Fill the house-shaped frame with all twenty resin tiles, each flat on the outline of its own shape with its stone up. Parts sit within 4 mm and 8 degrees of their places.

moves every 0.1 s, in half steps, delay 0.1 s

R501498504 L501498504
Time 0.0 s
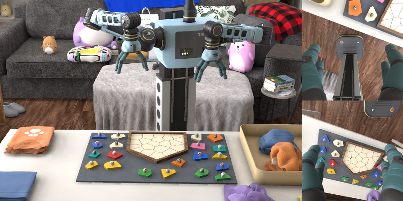C523 R477661730500600500595500531112t519434631i519566631m481566631r481434631e430617789 L566670727500600500405500469112t519566631i519434631m481434631r481566631e630631766

B503498498
B509493493
L500500500 B519486485
B528479478
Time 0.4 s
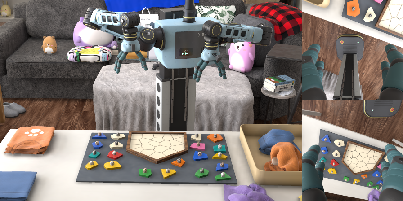C523 R475660729500600500595500530112t519434631i519566631m481566631r481434631e429617788 L564669725500600500404500470112t519566631i519434631m481434631r481566631e629631763

B536473471
B542467466
B547463462
B551460460
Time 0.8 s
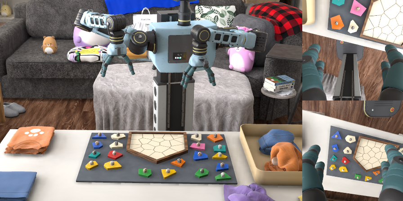C523 R459661715500600500598500521112t519434631i519566631m481566631r481434631e420617780 L548670703500600500402500479112t519566631i519434631m481434631r481566631e617631739

B552459458
B552459458
B550461459
B547464462
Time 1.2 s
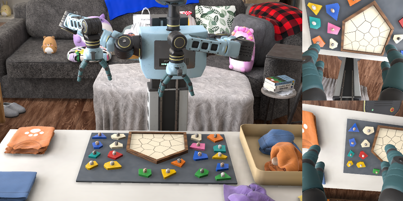C523 R435661700500600500600500509112t519434631i519566631m481566631r481434631e405617770 L521670677500600500400500491112t519566631i519434631m481434631r481566631e595631705

B542468466
B536473472
B528478478
B519485485
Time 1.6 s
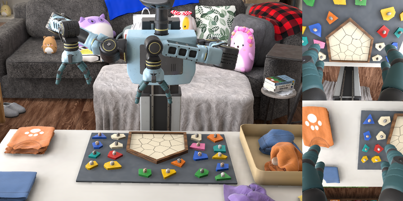C523 R416661691500600500600500499112t519434631i519566631m481566631r481434631e392617763 L499670659500600500400500501112t519566631i519434631m481434631r481566631e575631678

B510493492
hold
hold
hold
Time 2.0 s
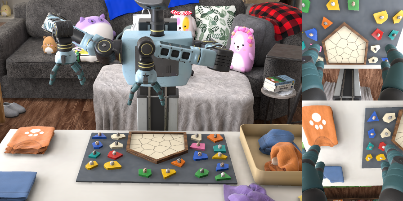C523 R412661690500600500600500497112t519434631i519566631m481566631r481434631e388617761 L495670656500600500400500503112t519566631i519434631m481434631r481566631e568631671

hold
hold
hold
hold
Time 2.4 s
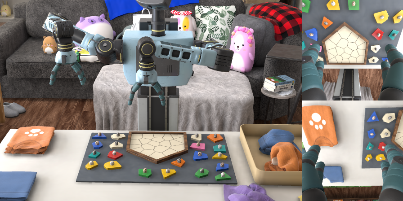C523 R411661689500600500600500497112t519434631i519566631m481566631r481434631e388617761 L494670656500600500400500503112t519566631i519434631m481434631r481566631e568631671

hold
hold
L502500501
hold
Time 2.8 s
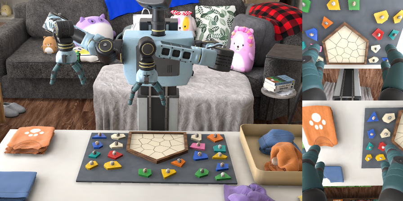C523 R412661689500600500600500497112t519434631i519566631m481566631r481434631e388617761 L495670656500600500400500503112t519566631i519434631m481434631r481566631e568631671

hold
hold
hold
R503500503e500494500 L503500503e500496500
Re500484500 Le499492498
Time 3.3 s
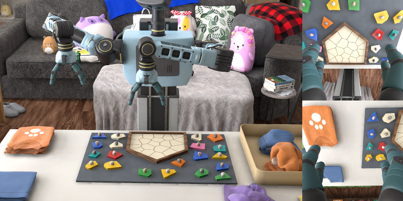C523 R412661689500600500600500497112t519434631i519566631m481566631r481434631e388617761 L495670656500600500400500503112t519566631i519434631m481434631r481566631e568631671

Re499474502 Le501486498
Re499466502 Le503482497
Re501460502 L502500501e503478497
Re501454502 Le503476497
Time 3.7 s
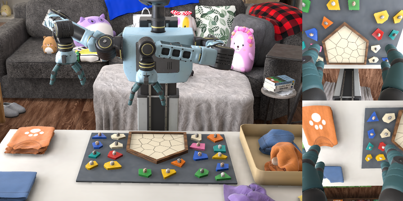C523 R412661689500600500600500497112t519434631i519566631m481566631r481434631e388614762 L495670656500600500400500503112t519566631i519434631m481434631r481566631e569629671

Re500452500 Le503474497
Re500450500 Le503472497
Re499452498 Le503474497
Re499454496 Le502476499
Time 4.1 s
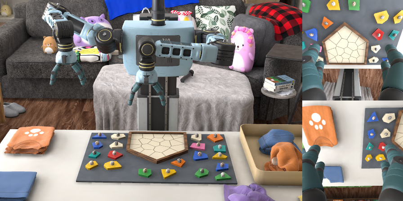C523 R412661689500600500600500497112t519434631i519566631m481566631r481434631e388606762 L495670656500600500400500503112t519566631i519434631m481434631r481566631e569625671

Re499460496 Le502478499
R502496501e498468494 L501498504e500482500
Re499476496 Le500486500
hold
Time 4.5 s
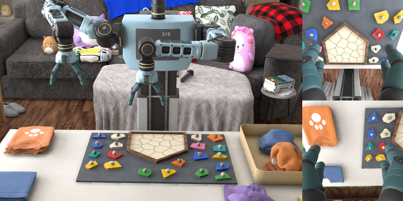C523 R412661689500600500600500497112t519434631i519566631m481566631r481434631e388599762 L495670656500600500400500503112t519566631i519434631m481434631r481566631e570621670

hold
L502498501
hold
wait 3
R503500503e497494497 L503500503e500496500
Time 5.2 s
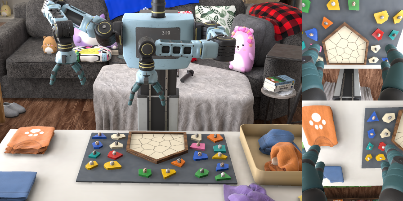C523 R412661689500600500600500497112t519434631i519566631m481566631r481434631e388597762 L495670656500600500400500503112t519566631i519434631m481434631r481566631e570620670

Re496484495 Le500492500
Re496474493 Le500486500
Re495466491 Le500482500
R501498502e495464491 Le500478500
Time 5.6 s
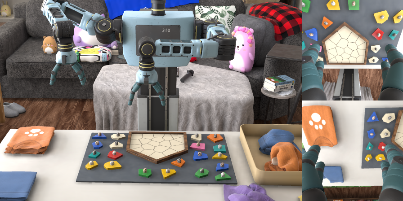C523 R412661689500600500600500497112t519434631i519566631m481566631r481434631e387595761 L495670656500600500400500503112t519566631i519434631m481434631r481566631e570619670

Re497466490 Le498478501
Re497472490 L502498501e498482501
hold
hold
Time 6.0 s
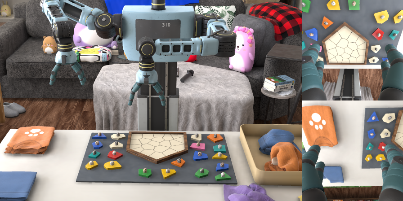C523 R412661689500600500600500497112t519434631i519566631m481566631r481434631e387589760 L495670656500600500400500503112t519566631i519434631m481434631r481566631e570616670

hold
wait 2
R503502497499498498500
R509516487496492493500e486528487
R516538470494484485500e474556476
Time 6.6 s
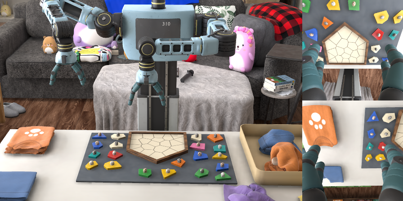C523 R412661689501600500600499498112t519434631i519566631m481566631r481434631e387588759 L495670656500600500400500503112t519566631i519434631m481434631r481566631e570615670

R526564453490476480500e466584462
R544586437489464476500e465604437
R566604426489450478500e469614409
R587616420489436484500e483612384
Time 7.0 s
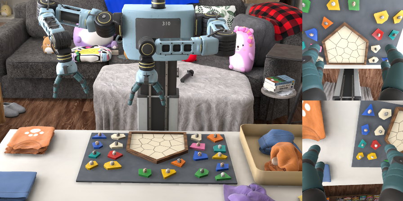C523 R417673680513599496598487513112t519434631i519566631m481566631r481434631e382600754 L495670656500600500400500503112t519566631i519434631m481434631r481566631e570615670

R604620421488426493500e498604365
R610616428487420504500e516584358
R603602438487418512500e531556357 L503498503
R583586449487420520500e538526368
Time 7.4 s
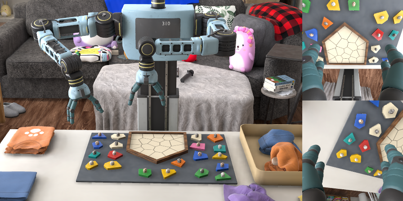C523 R433693667519598498583485553112t519434631i519566631m481566631r481434631e380618733 L495670656500600500400500503112t519566631i519434631m481434631r481566631e570615670

R559566460486430523500e541510390
R535546471488446522500e535500419
R520526482492466515500e521496452
hold
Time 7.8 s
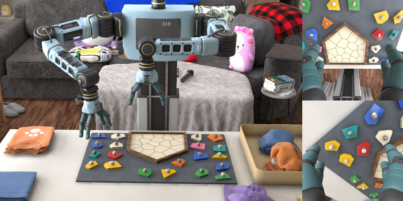C523 R442704660508600497558498581112t519434631i519566631m481566631r481434631e387622713 L495670656500600500400500503112t519566631i519434631m481434631r481566631e570615670

hold
hold
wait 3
R505498503
hold
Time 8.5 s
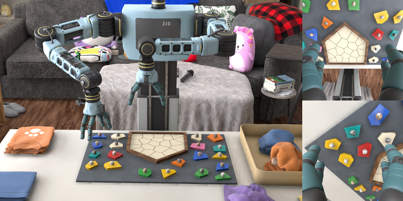C523 R443705659506600496554500584112t519434631i519566631m481566631r481434631e388621710 L495670656500600500400500503112t519566631i519434631m481434631r481566631e570615670

hold
hold
Rt500502500i500498500m500498500r500502500 Lt500498500i500503500m500502500r500497500
Rt500512500i500488500m500488500r500512500 L505500503500502500500t500488500i500512500m500512500r500488500
L509500502500504500500t500488500i500512500m500512500r500488500
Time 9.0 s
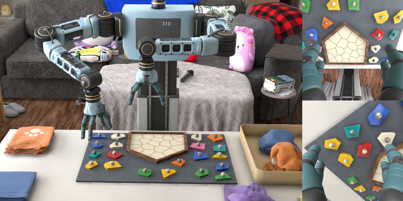C523 R443705660506600497554500584112t519436631i519565631m481565631r481435631e388621710 L495670656500600500400500503112t519565631i519436631m481435631r481564631e570615670

Rt500511500i500489500m500489500r500511500 L515500500500506500500t500489500i500511500m500511500r500489500
Rt500511499i500490499m500490499r500510499 L518502499500508500500t500489500i500511500m500511500r500489500
R503500503t500511500i500489500m500489500r500511500 L523506500502510499500t500489500i500511500m500511500r500489500
R503502503t500511500i500489500m500489500r500511500 L527510498502514499500t500489500i500511500m500511500r500489500
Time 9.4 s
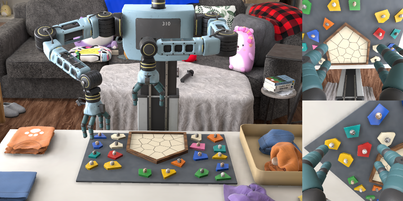C523 R443705660506600497554500584083t519451631i519550631m481550631r481450631e388621710 L497670656500600500400500507082t519549631i519450631m481450631r481550631e572615670

R501504504t500512500i500488500m500488500r500512500 L530516497502516499500t500489500i500511500m500511500r500489500
R501506502t500512500i500489500m500489500r500511500 L536522496502518499500t500489500i500511500m500511500r500489500
R501508502t500512500i500489500m500489500r500511500 L540528494502520499500t500489500i500511500m500511500r500489500
R502510501t500512500i500488500m500488500r500512500 L543534496502520501500t500488500i500512500m500512500r500488500
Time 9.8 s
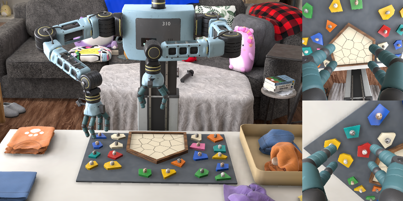C523 R443706660506600497554500584055t519466631i519537631m481537631r481463631e388621710 L502673655501600502401500516056t519535631i519463632m481462632r481537631e576616671

R503512503t500512500i500488500m500488500r500512500 L543538496502522501500t500488500i500512500m500512500r500488500
R503514503t500505500i500488500m500488500r500512500 L543544496502522499500t500494500i500513500m500512500r500488500
R501516504t500505500i500494500m500494500r500506500 L542548494502522499500t500494499i500506499m500506499r500494499
R501516502t500501500 L542554494502522499500t500499499m500503499
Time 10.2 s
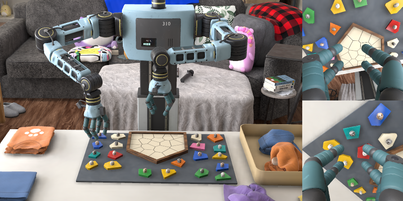C523 R443708660506600497554500584030t519477631i519524632m481524632r481476632e389622710 L509680654501600503404500529031t519523631i519476632m481476632r481524632e581619672

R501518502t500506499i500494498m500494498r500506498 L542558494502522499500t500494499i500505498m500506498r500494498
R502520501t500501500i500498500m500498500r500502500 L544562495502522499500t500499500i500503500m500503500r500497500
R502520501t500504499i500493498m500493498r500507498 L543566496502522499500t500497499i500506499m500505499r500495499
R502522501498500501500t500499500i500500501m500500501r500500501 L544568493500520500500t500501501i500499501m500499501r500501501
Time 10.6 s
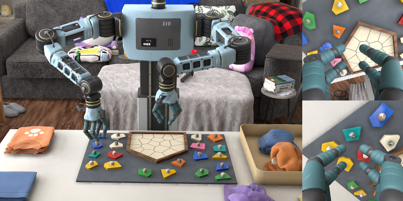C523 R443712660506600497554499584023t519481631i519520631m481520631r481480631e389623709 L515690653502600504409500541023t519519631i519480630m481480630r481520630e586623674

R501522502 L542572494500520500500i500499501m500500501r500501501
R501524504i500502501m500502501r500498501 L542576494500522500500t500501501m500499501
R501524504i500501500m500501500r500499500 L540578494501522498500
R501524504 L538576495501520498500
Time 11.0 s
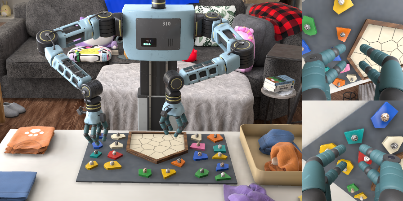C523 R443716660506600496554500584023t519481631i519520631m481520631r481480631e390625708 L522703651502600505415500552024t519520631i519480631m481480631r481520631e590627676

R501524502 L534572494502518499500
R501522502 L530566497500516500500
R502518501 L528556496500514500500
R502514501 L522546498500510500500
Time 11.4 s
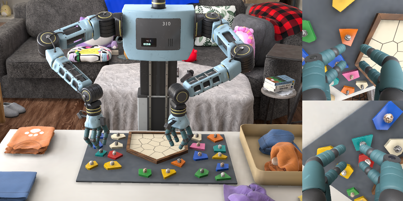C523 R443720660506600496554500584023t519480631i519520631m481520631r481480631e391627707 L528715650504600506421499561024t519520631i519480631m481480631r481521631e591632678

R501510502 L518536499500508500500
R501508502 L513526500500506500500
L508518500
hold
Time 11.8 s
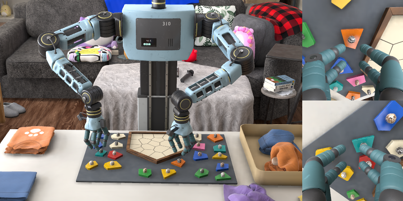C523 R443722660506600496554500584023t519480631i519520631m481520631r481480631e391628707 L531721650504600506424499565024t519520631i519480631m481480631r481521631e591635678

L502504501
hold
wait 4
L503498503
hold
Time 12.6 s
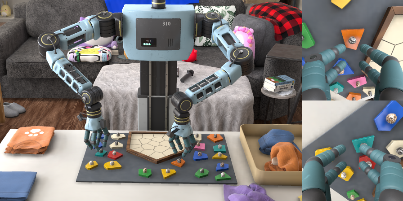C523 R443722660506600496554500584023t519480631i519520631m481520631r481480631e392628707 L531722649504600506424499565024t519520631i519480631m481480631r481521631e591635679

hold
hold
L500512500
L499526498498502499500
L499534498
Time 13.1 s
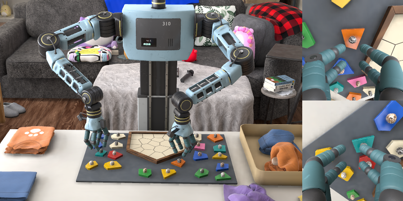C523 R443722660506600496554500584023t519480631i519520631m481520631r481480631e392628707 L531722649504600506424499565024t519520631i519480631m481480631r481521631e591636679

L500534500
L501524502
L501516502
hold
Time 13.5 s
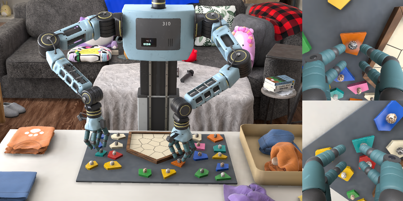C523 R443722660506600496554500584023t519480631i519520631m481520631r481480631e392628707 L531728649505600505424501565024t519520631i519480631m481480631r481521631e588638679

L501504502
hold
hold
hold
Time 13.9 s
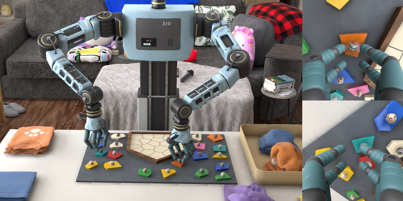C523 R443722660506600496554500584023t519480631i519520631m481520631r481480631e392628707 L531729649505600505424501566024t519520631i519480631m481480631r481521631e588639679

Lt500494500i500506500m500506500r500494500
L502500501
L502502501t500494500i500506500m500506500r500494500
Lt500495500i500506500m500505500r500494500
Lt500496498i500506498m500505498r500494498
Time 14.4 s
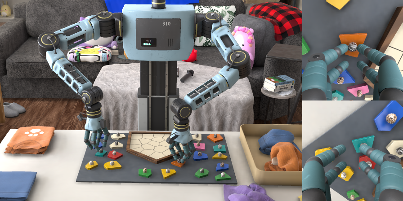C523 R443722660506600496554500584023t519480631i519520631m481520631r481480631e392628707 L531729649505600505424501565014t519515631i519484632m481485631r481515631e588639679

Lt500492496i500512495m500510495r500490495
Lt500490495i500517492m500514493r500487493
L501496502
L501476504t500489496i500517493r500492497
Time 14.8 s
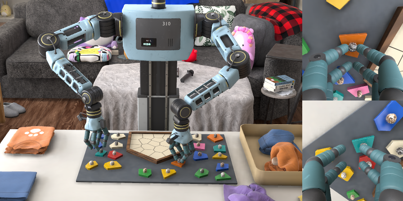C523 R443722660506600496554500584023t519480631i519520631m481520631r481480631e392628707 L531730649505600505424501566011t519513631i519486631m481493628r481507628e588639679

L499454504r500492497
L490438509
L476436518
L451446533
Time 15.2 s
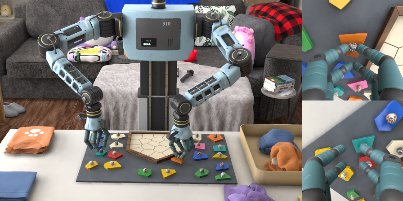C523 R443722660506600496554500584023t519480631i519520631m481520631r481480631e392628707 L530724649505600504424501565011t519513631i519486631m481494628r481506628e590636679

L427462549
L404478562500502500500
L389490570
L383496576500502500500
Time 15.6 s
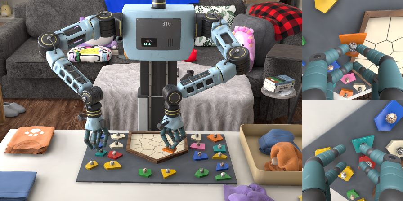C523 R443722660506600496554500584023t519480631i519520631m481520631r481480631e392628707 L520717656505600504425501566011t519513631i519486631m481494628r481506628e585635676

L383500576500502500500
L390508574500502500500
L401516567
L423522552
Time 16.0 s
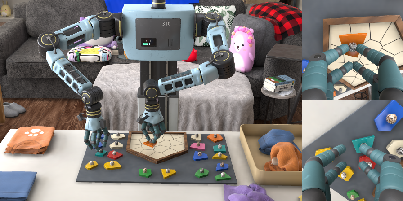C523 R443722660506600496554500584023t519480631i519520631m481520631r481480631e392628707 L500717668506600504425501567011t519513631i519486631m481494628r481506628e569638675

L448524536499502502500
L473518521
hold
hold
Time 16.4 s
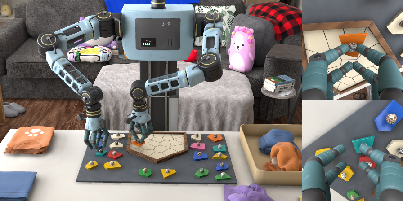C523 R443722660506600496554500584023t519480631i519520631m481520631r481480631e392628707 L489720675506600504426501567011t519513631i519486631m481494628r481506628e559642677

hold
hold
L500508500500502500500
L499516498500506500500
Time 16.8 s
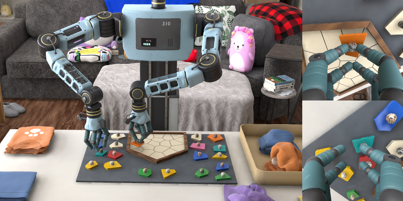C523 R443722660506600496554500584023t519480631i519520631m481520631r481480631e392628707 L488721675505600504426501567011t519513631i519486631m481494628r481506628e558642677

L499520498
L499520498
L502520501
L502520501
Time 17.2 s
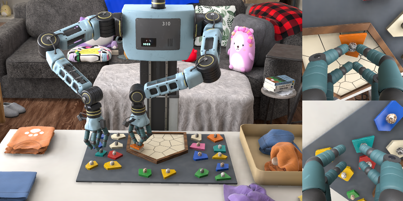C523 R443722660506600496554500584023t519480631i519520631m481520631r481480631e392628707 L488724675505600504428501569011t519513631i519486631m481494628r481506628e557643678

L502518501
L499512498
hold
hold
